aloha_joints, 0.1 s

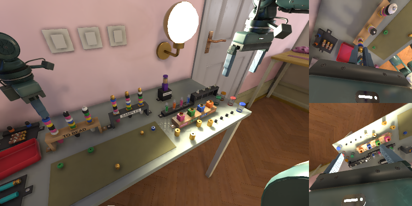R joints -23 126 27 82 -57 94 -171, 439 -444 1032, 0 0 -100, 0 100 0, 110. L joints 112 38 -108 80 108 -90 166, 536 234 928, 0 0 -100, -80 -61 0, 15. Torso joints 265. Base. Camera 113 -26 1208, 77 -24 -59, -30 -96 0
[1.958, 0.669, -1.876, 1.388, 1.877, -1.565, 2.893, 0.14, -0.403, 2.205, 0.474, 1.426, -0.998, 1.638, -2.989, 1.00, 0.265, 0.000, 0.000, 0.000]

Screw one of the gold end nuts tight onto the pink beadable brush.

[1.950, 0.671, -1.878, 1.393, 1.871, -1.555, 2.895, 0.00, -0.404, 2.205, 0.474, 1.426, -0.998, 1.638, -2.989, 1.00, 0.265, 0.000, 0.000, 0.000]
